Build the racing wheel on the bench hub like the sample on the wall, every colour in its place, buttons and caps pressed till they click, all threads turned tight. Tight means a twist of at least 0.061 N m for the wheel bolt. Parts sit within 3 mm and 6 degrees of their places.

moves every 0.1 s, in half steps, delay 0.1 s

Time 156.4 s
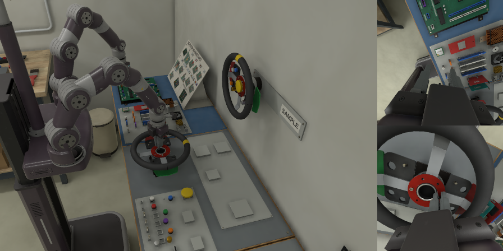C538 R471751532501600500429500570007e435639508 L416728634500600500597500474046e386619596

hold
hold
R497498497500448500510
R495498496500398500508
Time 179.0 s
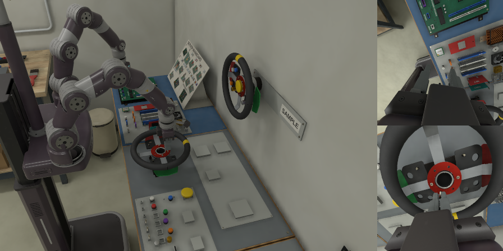C538 R482746521500600500482500598007e439638500 L416728634500600500597500474046e386619596

R498510499
R499510497
R499510497
R499510497
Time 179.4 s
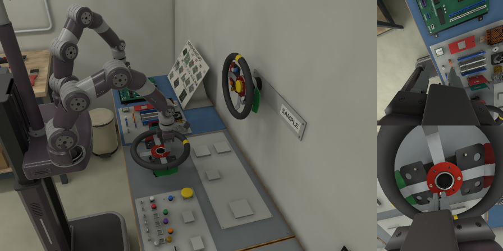C538 R482748521501600500482500598007e440639501 L416728634500600500597500474046e386619596

R499510497
R498508499
R498508499
R498508499
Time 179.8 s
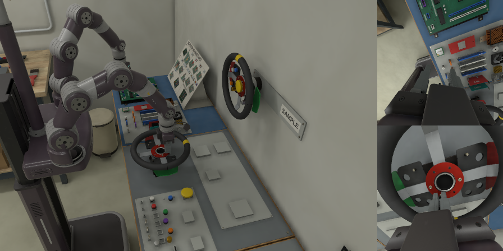C538 R482750521501600500482500598007e440640501 L416728634500600500597500474046e386619596

R498506499
R497504497499500502500
R499498497500500500500
hold
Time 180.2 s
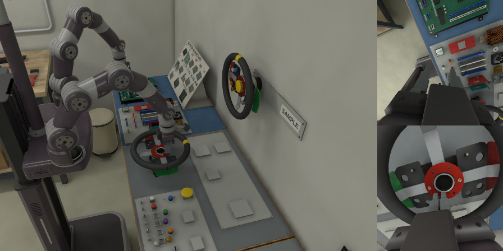C538 R482751521500600500482500598007e441641502 L416728634500600500597500474046e386619596

hold
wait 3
R499498497502550501500
R499500497502600501500
R499500497502622501500
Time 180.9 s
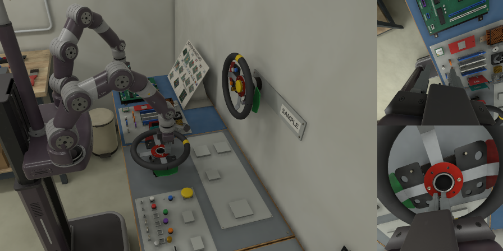C538 R482751521500600500494500600007e441641501 L416728634500600500597500474046e386619596

R499500497500622500500
R499500497501622503500
R499500497501622503500
R499500497501624503500
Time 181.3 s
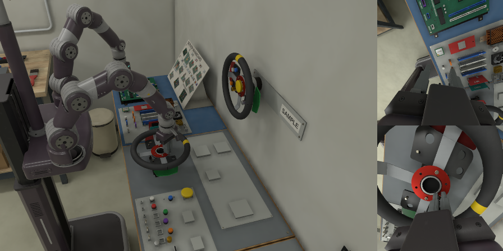C538 R482751521501600501581499559007e441641501 L416728634500600500597500474046e386619596

R499500497502624501500
R499500497502624501500
R499500497501622503500
R499500497501622503500
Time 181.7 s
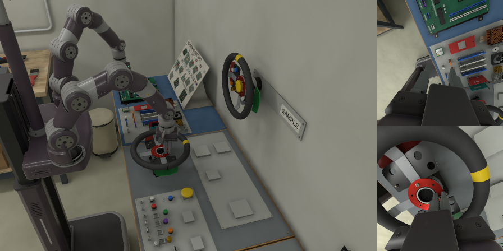C538 R482751521501600501599499485007e441641501 L416728634500600500597500474046e386619596

R499498497501624503500
R499498497502624501500
R499500497502624501500
R499498497502622501500
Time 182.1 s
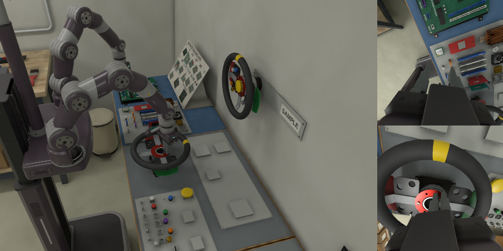C538 R482751521501600500541500409007e441641502 L416728634500600500597500474046e386619596

R499498497501622503500
R499498497501624503500
R499498497502624501500
R499498497502624501500
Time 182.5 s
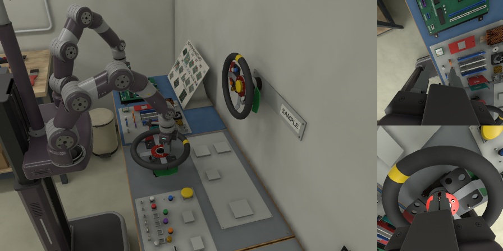C538 R482751521500600500454500411007e441641502 L416728634500600500597500474046e386619596

R499498497502624501500
R499498497502624501500
R499498497502622501500
R499498497501622503500
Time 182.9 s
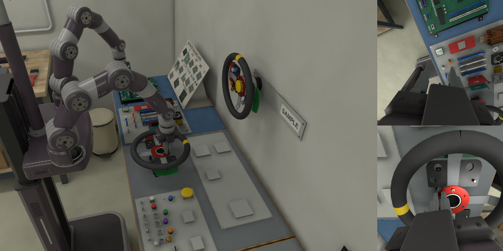C538 R482751521501600501402501480007e441641502 L416728634500600500597500474046e386619596

R499498497501624503500
R499498497499624502500
R499498497500614500500
R499498497500574500500
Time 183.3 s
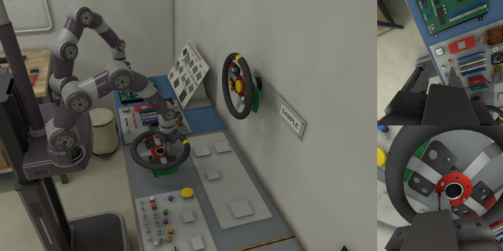C538 R482751521500600500423500563007e441641502 L416728634500600500597500474046e386619596

hold
hold
hold
R499498497500450500510
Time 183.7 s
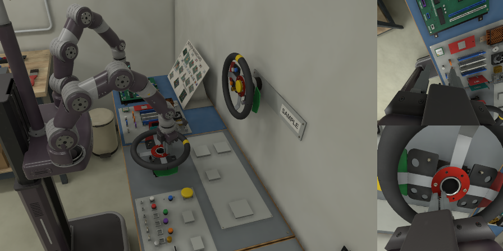C538 R482751521501600500438500579007e441641502 L416728634500600500597500474046e386619596

R499498497501400498508
R499500497499378497500
R497500497499378497500
R499498497498376499500
